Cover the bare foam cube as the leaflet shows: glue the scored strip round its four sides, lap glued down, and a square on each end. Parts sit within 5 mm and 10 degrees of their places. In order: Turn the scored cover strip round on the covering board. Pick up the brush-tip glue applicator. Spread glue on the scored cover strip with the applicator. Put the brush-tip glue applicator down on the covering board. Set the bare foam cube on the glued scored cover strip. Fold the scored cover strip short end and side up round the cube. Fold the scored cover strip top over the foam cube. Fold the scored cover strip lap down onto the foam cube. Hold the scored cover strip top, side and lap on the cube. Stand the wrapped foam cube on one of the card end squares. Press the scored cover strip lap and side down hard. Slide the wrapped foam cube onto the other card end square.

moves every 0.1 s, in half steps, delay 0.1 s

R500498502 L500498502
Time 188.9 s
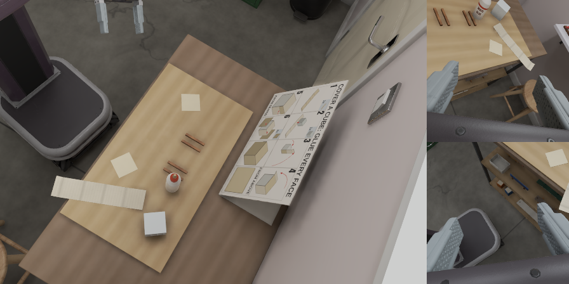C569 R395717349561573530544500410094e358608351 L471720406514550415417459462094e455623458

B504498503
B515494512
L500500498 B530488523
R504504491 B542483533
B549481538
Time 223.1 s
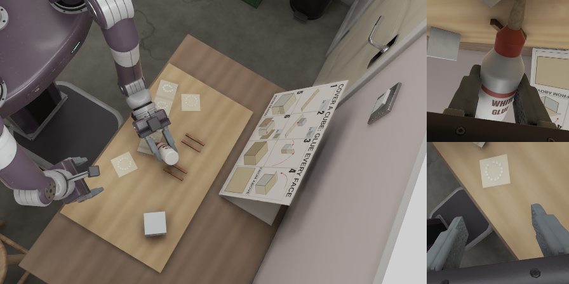C569 R457752313532588535553514417080e415642321 L507763333550543425584499555041e469671391

L507498474498460500500
L504500483498466502500
L501500494498476502500
L500502500500488502500
L500504502500496500500
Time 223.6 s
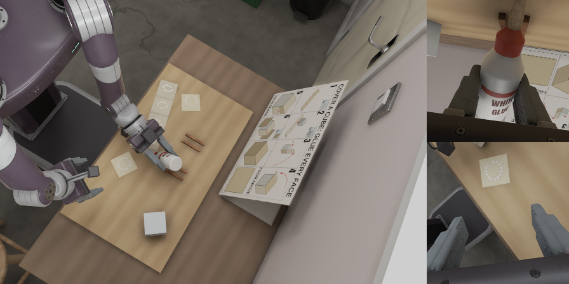C569 R457752313532588535553514417080e415642321 L509764328568543441565500576041e459673383

L501506504
L498506502
L498504502
L500502502
L500502502
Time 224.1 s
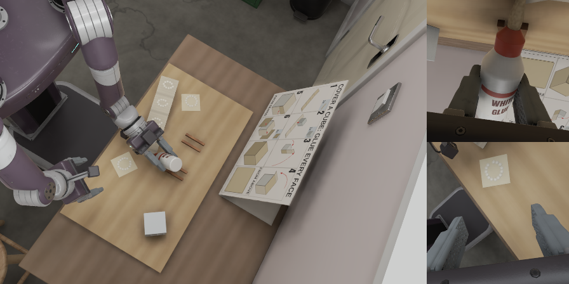C569 R457752313532588535553514417080e415642321 L509766328569544442565500576041e459675382

L498504502
L498504502
L498504502
hold
L495504505
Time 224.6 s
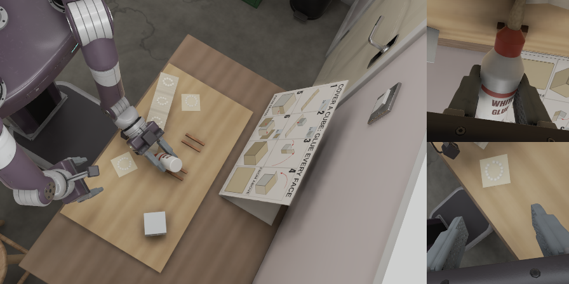C569 R457752313532588535553514417080e415642321 L509767328569544442565500576041e459676382

L483504508
L468504511
L460504515
L462504514
L475504509
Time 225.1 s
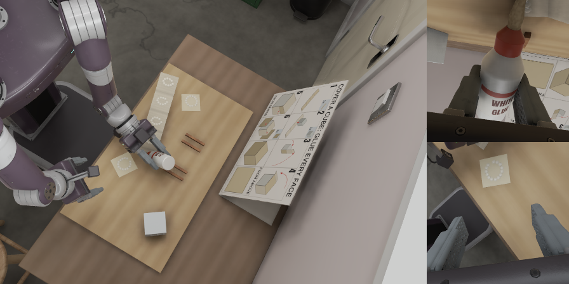C569 R457752313532588535553514417080e415642321 L502767329569543442565500576041e456675381

hold
hold
hold
L499502504
L499498504
L499496504
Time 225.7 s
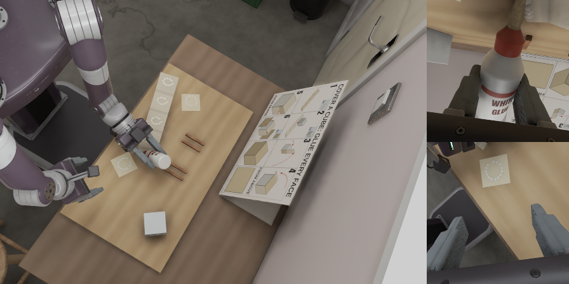C569 R457752313532588535553514417080e415642321 L501767330569544442565500576041e454675381

L498494502
L498492502
L498490502
L498488502
L500484502
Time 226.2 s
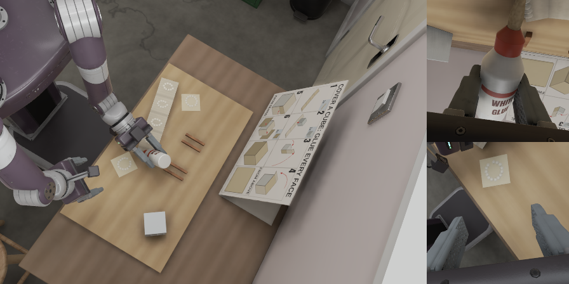C569 R457752313532588535553514417080e415642321 L500765330569543442565500576041e454674381

L503468497503506495500
L507452492507514486500
L514452487516532470500
L519458482523548454500
L517470482527552445500
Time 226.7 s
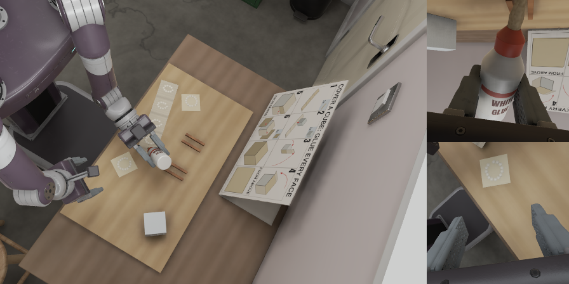C569 R457752313532588535553514417080e415642321 L503756327564539434576482563041e455668385

L515478483526552439500
L515482483523550436500
L513486483522550432500
L513490485522548430500
L513492485519544428500
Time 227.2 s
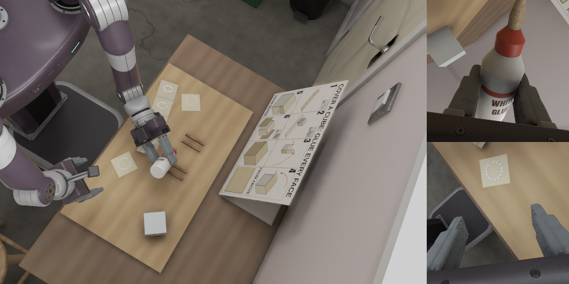C569 R457752313532588535553514417080e415642321 L507751322546525415567427515041e466671389

L513492485517542427500
L512494487517540425500
L512496487514540423500
L512500487514538421500
L512502489512536422500
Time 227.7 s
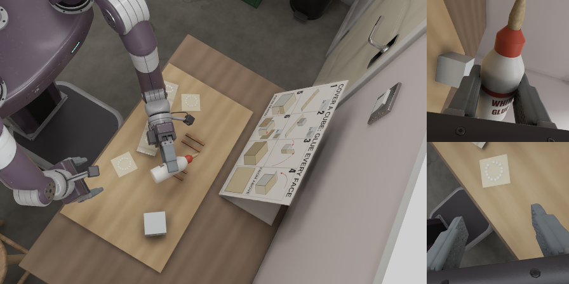C569 R457752313532588535553514417080e415642321 L510750317524515404503401485041e477677393

L512504489511536420500
L512506487509536418500
L514508489509536418500
L514512489507536419500
L514514489507536419500
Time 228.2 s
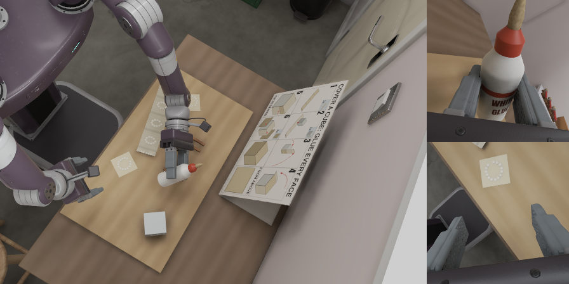C569 R457752313532588535553514417080e415642321 L514752313501516401430430488041e484684395

L514520489505534419500
L518526488504534421500
L518536488502530432500
L516546488503522448500
L510546492502512471500
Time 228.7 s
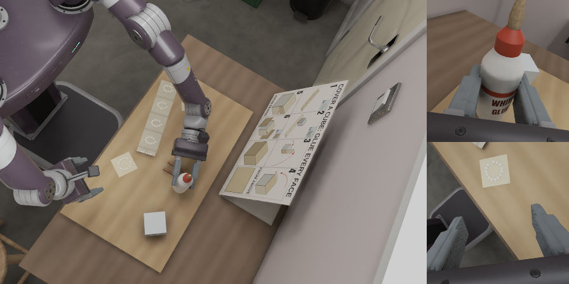C569 R457752313532588535553514417080e415642321 L519760309484526405401492514041e489695395

L505538497
L502528502
L500518502
L498508502
L498504502500500500540
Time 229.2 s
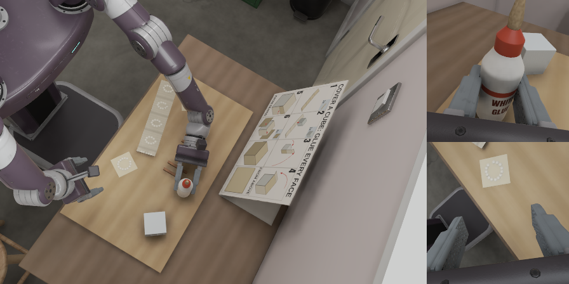C569 R457752313532588535553514417080e415642321 L520769308483528406402500517041e491705395

L498502502500500500540
L500498502500500500540
L498498502500500500524
hold
hold
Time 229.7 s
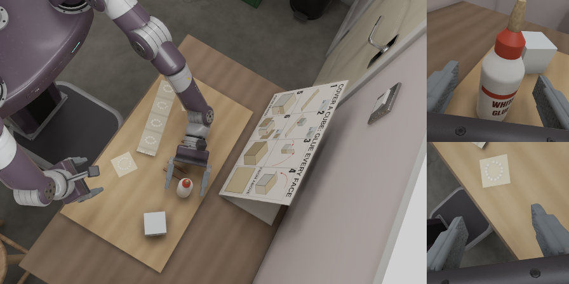C569 R457752313532588535553514417080e415642321 L520770308483529406402500517094e491705395

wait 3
L499496506
L504490528
L509484549
L509480559
L509474559502502502500
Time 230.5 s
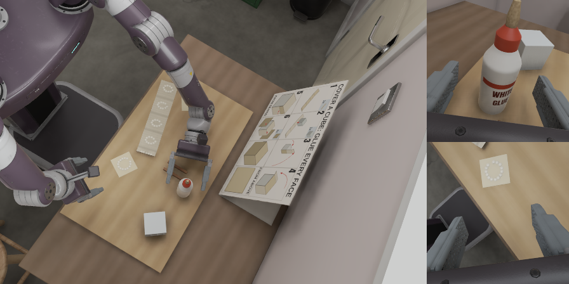C569 R457752313532588535553514417080e415642321 L521768313484529406401500517094e492702397

L503442542511506506500
L492408522525508511500
L483392506534508513500
L474392495537508510500
L466402483539504508500
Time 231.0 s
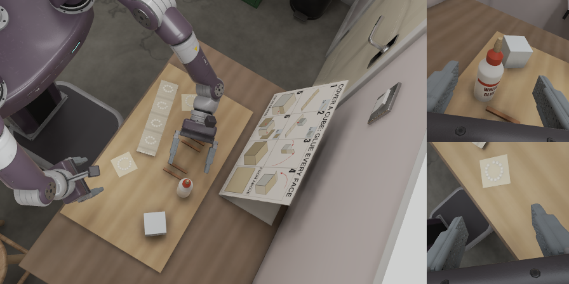C569 R457752313531588535553514417080e415642321 L521751322478541412403491520094e491681402

L456412468542500505500
L446432450541494499500
L441456435539488492500
L441496427532484487500
L447532425523480485500
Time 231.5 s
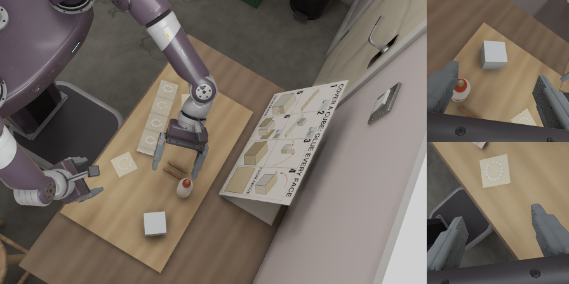C569 R457752313532588535553514417080e415642321 L509731311479570432402482511094e477661396

L459566433513480483500
L471584443504480483500
L483588461499484486500
L492582473496488489500
L499564484496490491500
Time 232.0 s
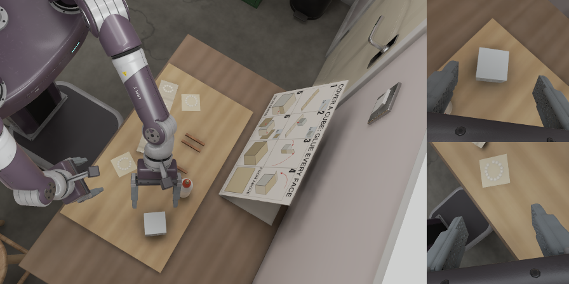C569 R457752313532588535553514417080e415642321 L499749294501579439400496493094e468669382

L501546494497494495500
L500524500
L500508502498498498500
hold
hold
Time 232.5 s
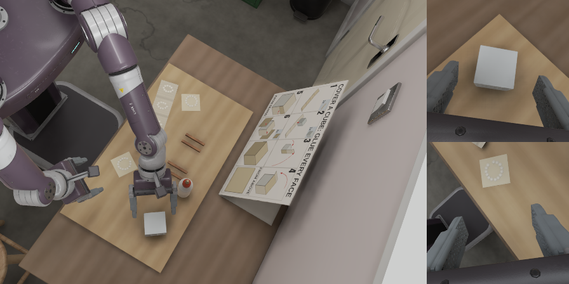C569 R457752313532588535553514417080e415642321 L499759291508578437401500488094e467676378

L500516490500500500497
L503536477500500500496
L503540475500502500497
L504534479
L503524485498500500497
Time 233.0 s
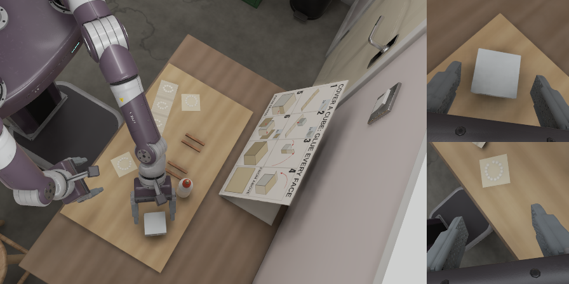C569 R457752313532588535553514417080e415642321 L500766287507578438401500489088e467684375

L502516489
L501506496500500500497
L500502500500500500500
hold
L499498504498500500497
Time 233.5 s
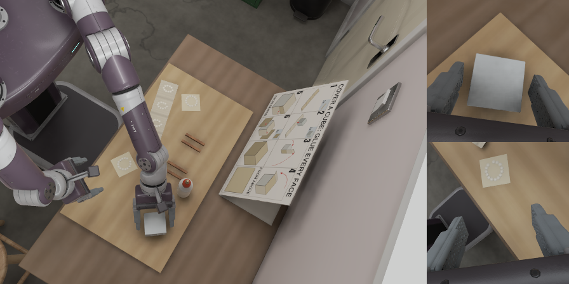C569 R457752313532588535553514417080e415642321 L500770284507578438401500489082e468690373

L499496504
L498496502500500500497
hold
L498498502500500500497
L501498504
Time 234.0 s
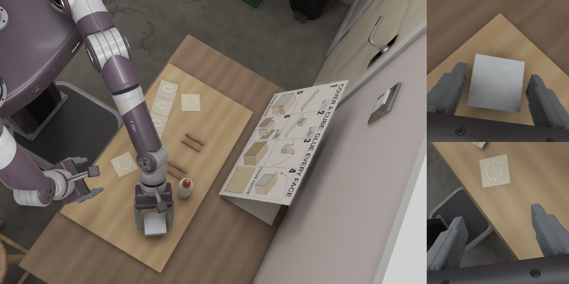C569 R457752313532588535553514417080e415642321 L500770283507578437401500489076e468690373

L501498504500500500497
hold
L498498502500500500497
hold
L498498502500500498497
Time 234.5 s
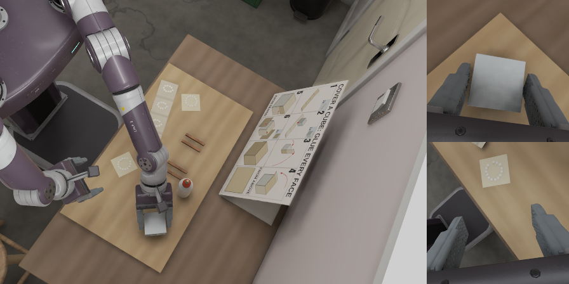C569 R457752313532588535553514417080e415642321 L500770284507578438401499489067e468690373

hold
L499496504500500500497
hold
L500498502500500500497
hold
